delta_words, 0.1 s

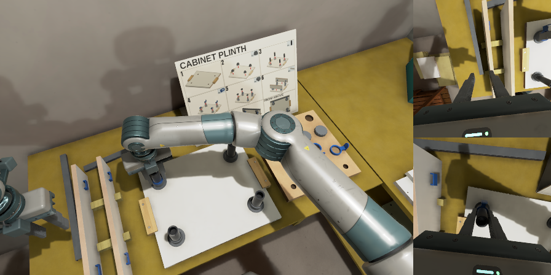R -172 757 333, 0 100 1, 91 0 41, 33. L -392 648 149, 0 100 0, 93 0 37, 44. Base. Camera 817, -1 84 54, 100 1 0

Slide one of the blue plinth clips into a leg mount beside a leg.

R down 27 near 1 tipaway 0 L left 1 down 1 away 1 tipaway 0 B500500500
